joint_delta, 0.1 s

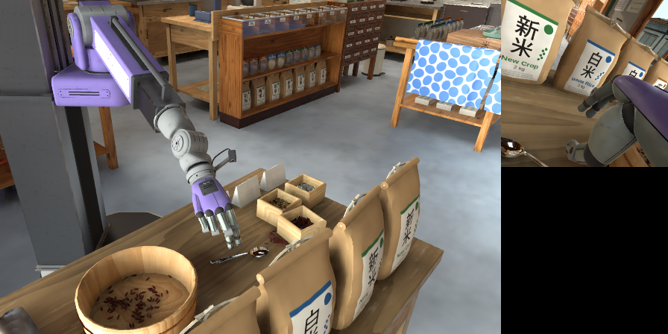R joints 57 71 94 -25 -16 42, 444 -602 768, 28 -25 -93, 22 -92 31, 43, tips 15 19 122, 24 77 123, 6 77 123, -9 31 79, -18 32 71. Torso joints 603. Camera 441 -1275 1300, 5 88 -47, 100 -4 3

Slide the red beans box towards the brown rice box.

R497501501494492503500t500499500i500500500m500500500r500500500l500500501
